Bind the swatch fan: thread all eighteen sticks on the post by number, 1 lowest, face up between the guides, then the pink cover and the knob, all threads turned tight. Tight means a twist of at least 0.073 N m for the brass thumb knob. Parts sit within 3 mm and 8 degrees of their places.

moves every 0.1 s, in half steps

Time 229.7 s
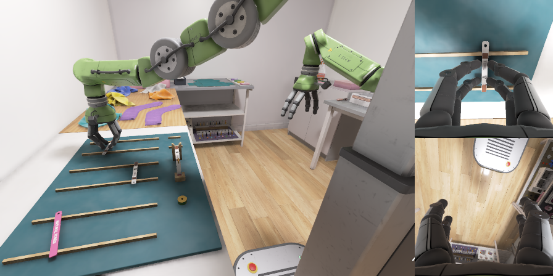C526 R594562432500600500411500454126t518426647i518574647m482574647r482426647e639524375 L406587404501600500401501484010t518513646i518487647m482487647r482513647e477510379

L502506498
hold
L502498498
hold
Lt500498500i500503500m500503500r500497500
Lt500495500i500505500m500505500r500495500
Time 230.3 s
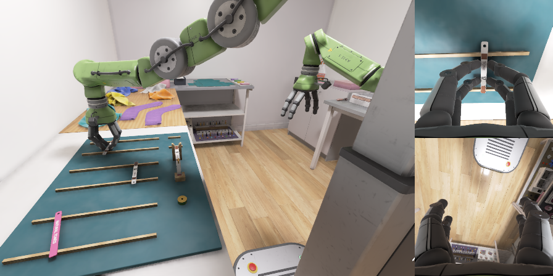C526 R594562432500600500411500454126t518426647i518574647m482574647r482426647e639524375 L405588404501600500401501484008t518512646i518488647m482488647r482512647e477510380

Lm500505500r500495500
Lt500498500i500501500m500501500r500499500
Lt500497498i500507497m500508497r500493497
Lt500495497i500509495m500510495r500491495
Lt500493498i500510496m500511496r500489496
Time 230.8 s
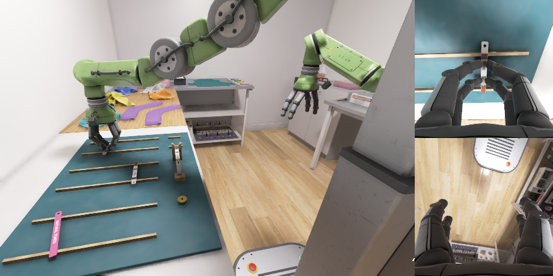C526 R594562432500600500411500454126t518426647i518574647m482574647r482426647e639524375 L405588404500600500401500484000t518509646i518492646m482492646r482508646e477510380

Lt500495498
Lt500496498i500508497m500509496r500490496
Lt500496498i500509496m500510495r500489495
Lt500495497i500511495m500511494r500488494
L504498498t500494498i500512495m500513494r500486494
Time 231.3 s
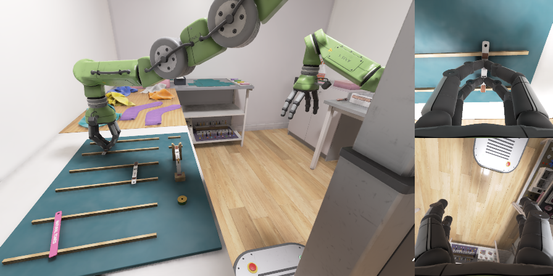C526 R594562432500600500411500454126t518426647i518574647m482574647r482426647e639524375 L405588404500600500401500484000t518506645i518493645m482493646r482508646e477510380

L508486497t500493497i500513494m500514493r500485493
L517472492t500492496i500514493m500515492r500484492
L546464479t500491495i500515492m500516492r500482491
L578464466500498500500i500516492
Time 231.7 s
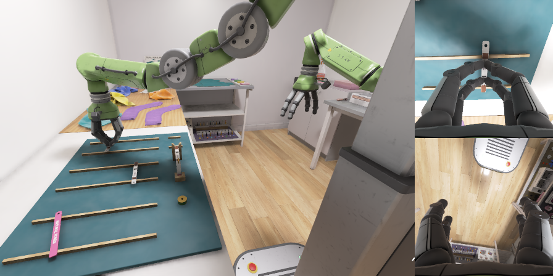C526 R594562432500600500411500454126t518426647i518574647m482574647r482426647e639524375 L412582402500600500401500484000t518506645i518494645m482493646r482508647e483515377

L597470460500496500500
L603474456
L601478456498496498500
L599478456498496498500
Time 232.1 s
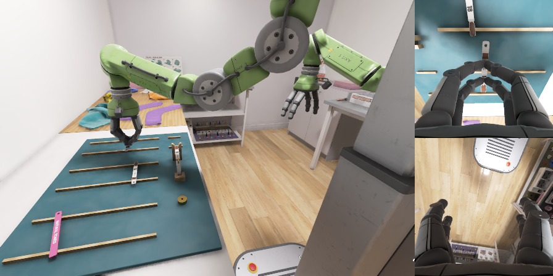C526 R594562432500600500411500454126t518426647i518574647m482574647r482426647e639524375 L434577393499600500402499481000t518506645i518494645m482493646r482508647e504527370

L599480456500496498500
L601480456500496498500
L601478456
L601478458498496498500
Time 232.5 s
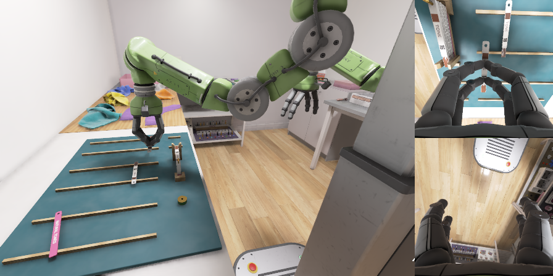C526 R594562432500600500411500454126t518426647i518574647m482574647r482426647e639524375 L455572384499600501402499478000t518506645i518494645m482493646r482508647e524531363

L601480458
L595484460498498496500
L578492466
L557502476
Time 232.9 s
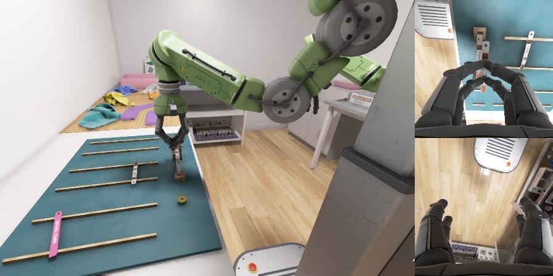C526 R594562432500600500411500454126t518426647i518574647m482574647r482426647e639524375 L474569376499600500403499477000t518506645i518494645m482493646r482508647e543530357

L530510487
L509512495
L500508498
L500506500
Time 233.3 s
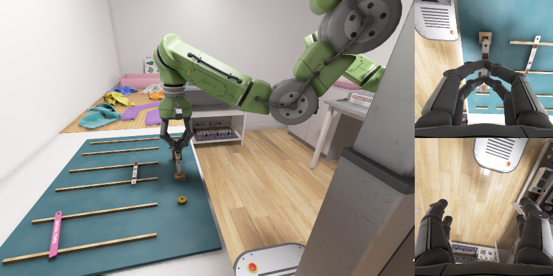C526 R594562432500600500411500454126t518426647i518574647m482574647r482426647e639524375 L476571375500600500403500477000t518506645i518494645m482493646r482508647e547530356

L500504498500498500500
L502502498
hold
hold
hold
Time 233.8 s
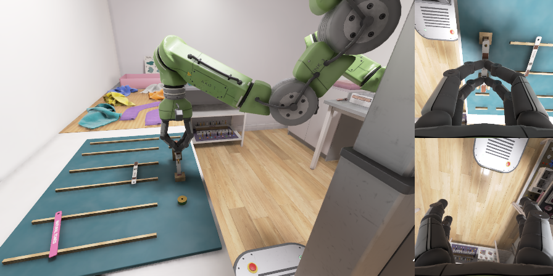C526 R594562432500600500411500454126t518426647i518574647m482574647r482426647e639524375 L476572375500600500403500476000t518506645i518494645m482493646r482508647e547530356

L500500500
hold
L500500500500502500500
L500502500
hold
L500502500
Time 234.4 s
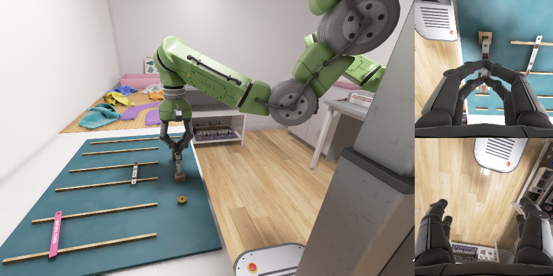C526 R594562432500600500411500454126t518426647i518574647m482574647r482426647e639524375 L476572376500600500403500477000t518506645i518494645m482493646r482508647e547531356

L500506500
L502510500
L502514498
L500516498
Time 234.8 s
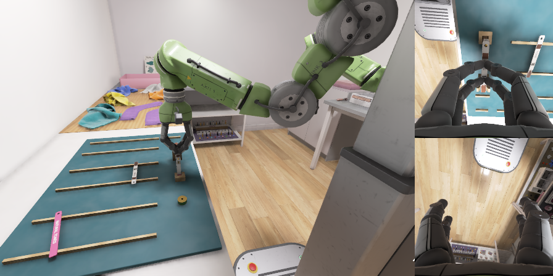C526 R594562432500600500411500454126t518426647i518574647m482574647r482426647e639524375 L476574376500600500403500477000t518506645i518494645m482493646r482508647e547532356

L500512498
L502508500
hold
hold
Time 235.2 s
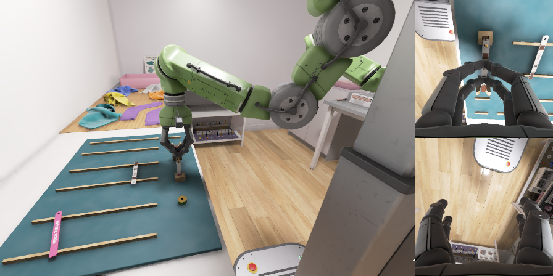C526 R594562432500600500411500454126t518426647i518574647m482574647r482426647e639524375 L476577376500600500403500477000t518506645i518494645m482493646r482508647e547533356

L500498498
hold
hold
Lt500495497i500510495m500511494r500487493
L502502500t500502500i500500499m500501499r500497498
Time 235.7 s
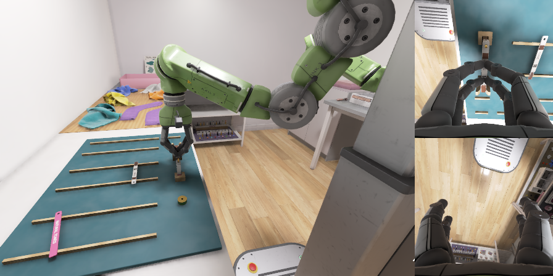C526 R594562432500600500411500454126t518426647i518574647m482574647r482426647e639524375 L476577376500600500403500477000t518507645i518494645m482493646r482508646e547533356

Lt500507501i500493501m500494500r500505500
L500496498i500492501m500492501r500506500
L500484498m500492501r500507501
L500470500t500502501i500497501m500496501r500503501
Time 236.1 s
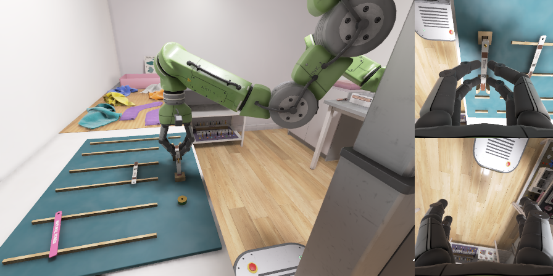C526 R594562432500600500411500454126t518426647i518574647m482574647r482426647e639524375 L476574376500600500403500477010t518513646i518487646m482486646r482514646e547532356

L502466500
L502468498
L502478498m500501500
hold
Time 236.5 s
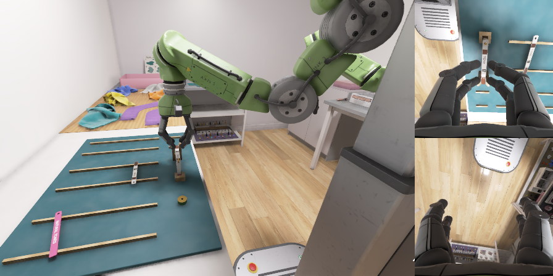C526 R594562432500600500411500454126t518426647i518574647m482574647r482426647e639524375 L476569376500600500403500477011t518514647i518486647m482486647r482514647e546529356

hold
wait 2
L500500500
L498502500
hold
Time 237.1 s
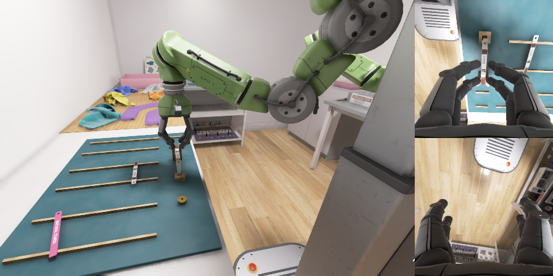C526 R594562432500600500411500454126t518426647i518574647m482574647r482426647e639524375 L476569376500600500403500477011t518514647i518486647m482486647r482514647e546529356

hold
hold
L490500495t500499500i500501500m500501500r500499500
L477504492
L455514485
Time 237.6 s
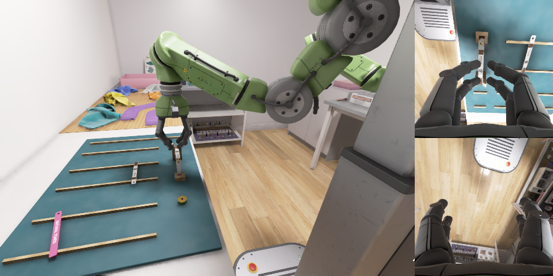C526 R594562432500600500411500454126t518426647i518574647m482574647r482426647e639524375 L473570375500600500403500477010t518513647i518487647m482487647r482513647e544530357

L436524479500498500500
L422528474
L418530473500496502500
L420530474
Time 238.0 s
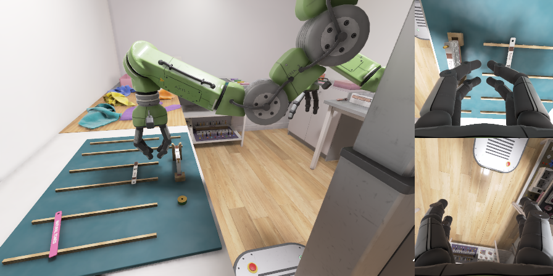C526 R594562432500600500411500454126t518426647i518574647m482574647r482426647e639524375 L457576370501600500403501475010t518513647i518487647m482487647r482513647e530532359

L428530476500498502500
L444528480500498502500
L463524486
L483518492
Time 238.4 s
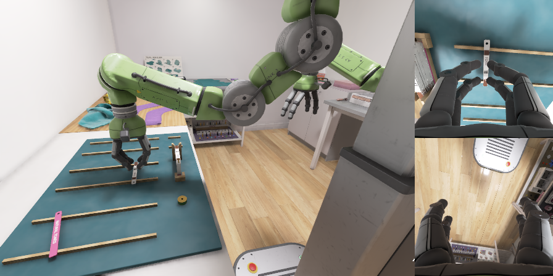C526 R594561432500600500411500454126t518426647i518574647m482574647r482426647e639524375 L444583366501600500403501474009t518513647i518487647m482487647r482513647e519533359

L498512498
L504508500
L502504500
hold
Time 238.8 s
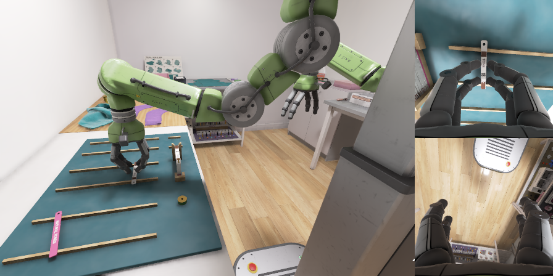C526 R594562432500600500411500454126t518426647i518574647m482574647r482426647e639524375 L444585365500600500403500474009t518513647i518487647m482487647r482513647e519533359

hold
hold
L502506500
L502512500
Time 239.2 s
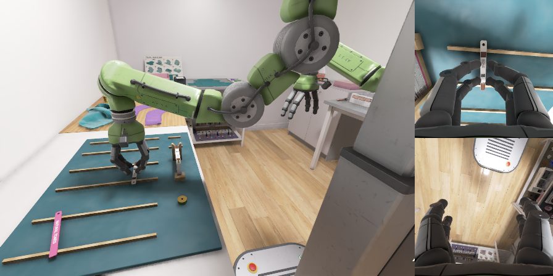C526 R594562432500600500411500454126t518426647i518574647m482574647r482426647e639524375 L444586365500600500403500474009t518513647i518487647m482487647r482513647e519534359

L502512500
L502510498
hold
hold
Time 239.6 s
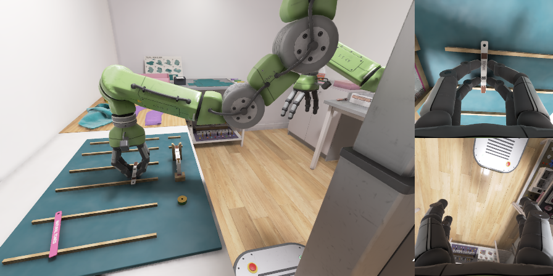C526 R594562432500600500411500454126t518426647i518574647m482574647r482426647e639524375 L444588365500600500403500474009t518513647i518487647m482487647r482513647e520534359

hold
hold
hold
L502498500
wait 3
Lt500494500i500505500m500505500r500494500
hold
Lt500494500i500505500m500505500r500494500
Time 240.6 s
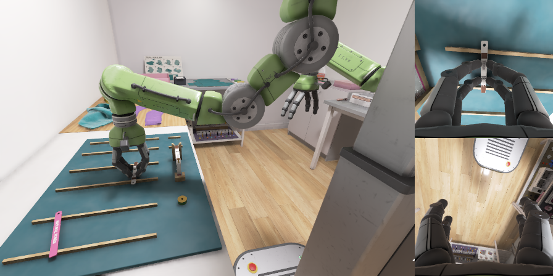C526 R594562432500600500411500454126t518426647i518574647m482574647r482426647e639524375 L444588366500600500403500474005t518510647i518489647m482489647r482511648e520534359

Lt500497498i500506497m500505497r500495497
L504500498t500495496i500510495m500509495r500491495
hold
Lt500494498i500509497m500509497r500491497
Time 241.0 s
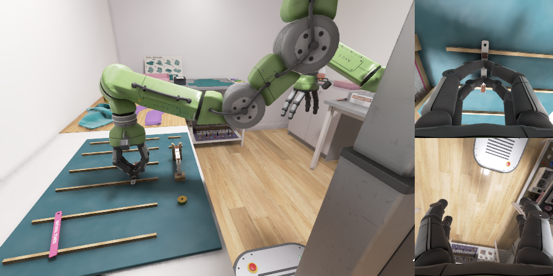C526 R594562432500600500411500454126t518426647i518574647m482574647r482426647e639524375 L444588365500600500403500474000t518506645i518493645m482492645r482508646e520534359

Lt500494499i500509497m500510497r500489496
Lt500494498i500511496m500511496r500488495
Lt500493497i500512495m500512495r500487494
Li500513494m500513494r500486494
L502494500t500491496i500514493m500515493r500484493
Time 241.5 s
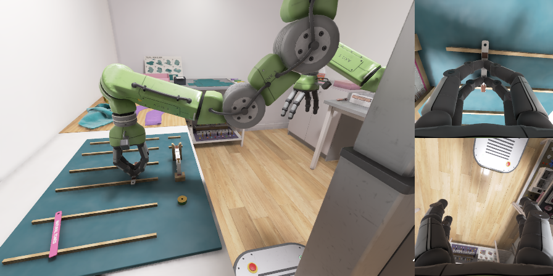C526 R594562432500600500411500454126t518426647i518574647m482574647r482426647e639524375 L444587365500600500403500474000t518506646i518493646m482493646r482508646e520534359

L504480500t500491495i500516492m500516492r500483492
L517462506t500490495i500517492m500517492r500482491
L545450513
L570448519500502500500
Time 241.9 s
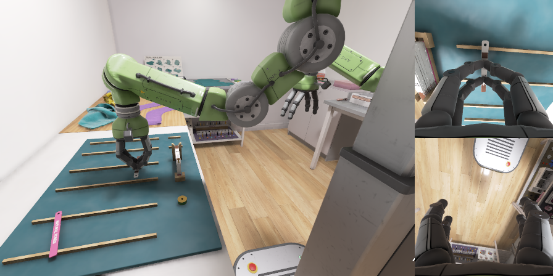C526 R594562432500600500411500454126t518426647i518574647m482574647r482426647e639524375 L448581367500600500403500474000t518506646i518493646m482493646r482508647e523533359

L586452525500504500500i500517491
L592460528
L590466527502502498500
L578474524502504498500
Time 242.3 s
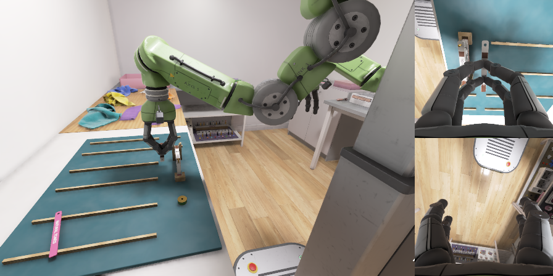C526 R594562432500600500411500454126t518426647i518574647m482574647r482426647e639524375 L467571373499600500403499476000t518506646i518493646m482493646r482508647e539531358

L560488518
L539500510
L518506504
L504508500
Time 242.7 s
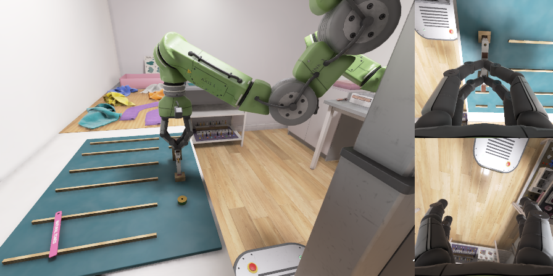C526 R594561432500600500411500454126t518426647i518574647m482574647r482426647e639524375 L476570376499600500403499477000t518506646i518493646m482493646r482508647e547530356

L500508500500500498500
L500506498
L502504498
hold
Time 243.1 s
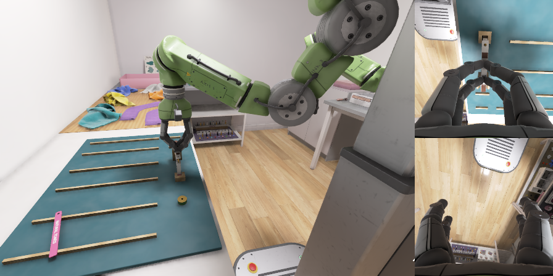C526 R594562432500600500411500454126t518426647i518574647m482574647r482426647e639524375 L476572376500600500403500477000t518506646i518493646m482493646r482508647e547531356

hold
hold
L500502500
L500504500
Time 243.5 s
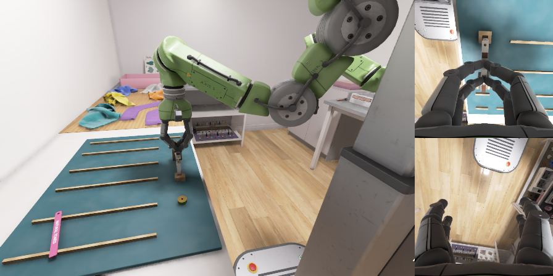C526 R594562432500600500411500454126t518426647i518574647m482574647r482426647e639524375 L476572376500600500403500477000t518506646i518493646m482493646r482508647e547531356

L500508498
L500510498
L500512498
L502512500
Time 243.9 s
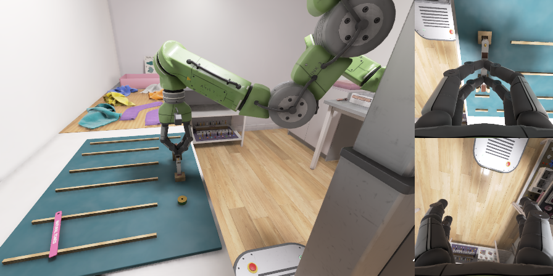C526 R594562432500600500411500454126t518426647i518574647m482574647r482426647e639524375 L476575376500600500403500477000t518506646i518493646m482493646r482508647e547532356

L502510500
L500506498
L500502498
hold
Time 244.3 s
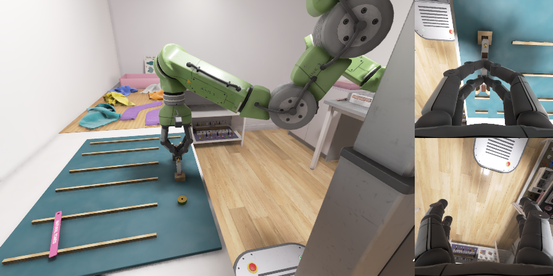C526 R594562432500600500411500454126t518426647i518574647m482574647r482426647e639524375 L476576376500600500403500477000t518506646i518493646m482493646r482508647e547533356

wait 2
L502500500
L502502500t500494497i500511494m500511494r500487494
Lt500501499i500502498m500502498r500497498
L500498498t500507501i500495500m500495500r500504500
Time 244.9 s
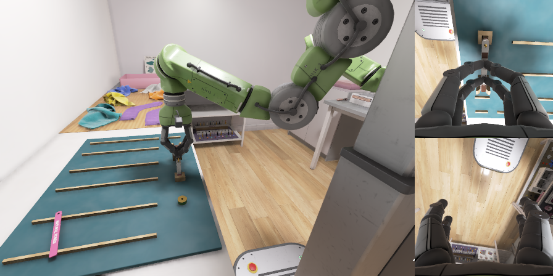C526 R594562432500600500411500454126t518426647i518574647m482574647r482426647e639524375 L476576376500600501403500477000t518506645i518493646m482493646r482508646e547533356

L500492498i500494501m500494501r500505500
L498486496m500493501r500506500
L488482485m500496501r500503501
L477484471500494500500m500499500r500501500
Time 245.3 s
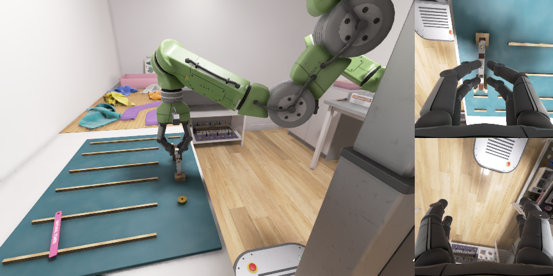C526 R594562432500600500411500454126t518426647i518574647m482574647r482426647e639524375 L474573374500600501403500477008t518512647i518488647m482487647r482513647e546532356

L464492460500478500500
L457500451498458500500
L453504447498436500500
L453506447500416500500
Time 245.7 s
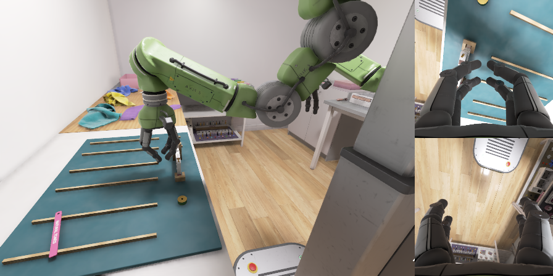C526 R594562432500600500411500454126t518426647i518574647m482574647r482426647e639524375 L464574363501600501419501442009t518512647i518488647m482487647r482513646e539532358

L453506447500402502500
L455506447498396502500
L455506447498396500500
L453506447500396500500
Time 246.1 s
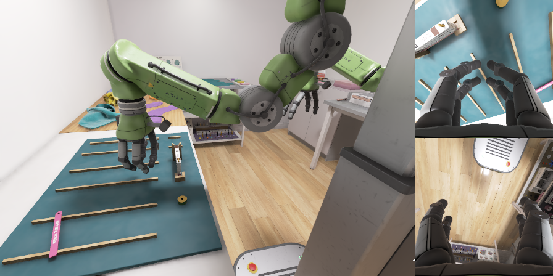C526 R594561432500600500411500454126t518426647i518574647m482574647r482426647e639524375 L454575352500600500483500402009t518512647i518488647m482487647r482513646e528535357

L453506447500394502500
L455506449500394502500
L455506449500394500500
L455506447498394500500
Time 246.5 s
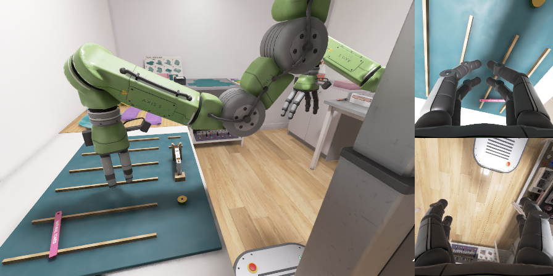C526 R594561432500600500411500454126t518426647i518574647m482574647r482426647e639524375 L444577340500600501559500419009t518512647i518488647m482487647r482513646e517537354

L455504447498394500500
L455504449500394502500
L455504449500394502500
L457506447498396502500
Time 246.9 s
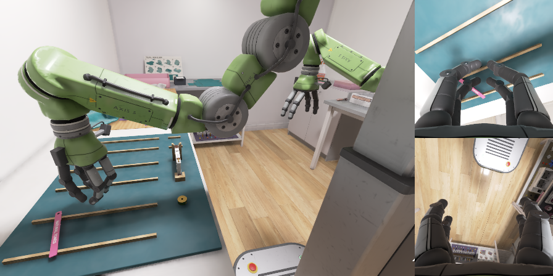C526 R594561432500600500411500454126t518426647i518574647m482574647r482426647e639524375 L433579329501600500599499486009t518512647i518488647m482487647r482513646e506535349

L457506447498402502500
L457506451500410502500
L461506454500430502500
L466508460500450502500
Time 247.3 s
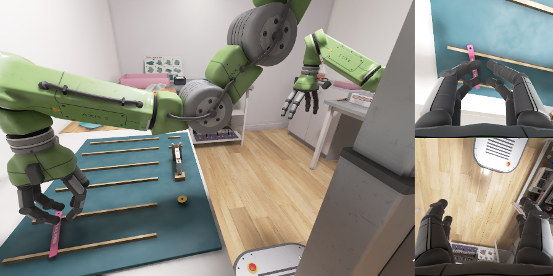C526 R594561432500600500411500454126t518426647i518574647m482574647r482426647e639524375 L424581318501600500590499544009t518512647i518488647m482487647r482513646e497530343

L475510471500472502500
L484510480
L493512491
L500510498
